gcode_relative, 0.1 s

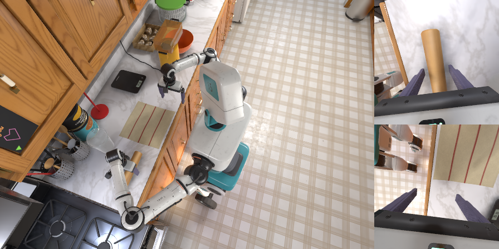R 418 -156 98, 0 0 -100, 99 14 0, 128. L 421 347 23, 0 -1 -100, 99 15 0, 79. Base. Camera -51 427 1173, 25 -38 -89, -88 -47 -4

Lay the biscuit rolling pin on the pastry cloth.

T2 G91 G1 X0.0 Y0.0 Z0.0 A0.0 B0.0 C0.0 S38.8
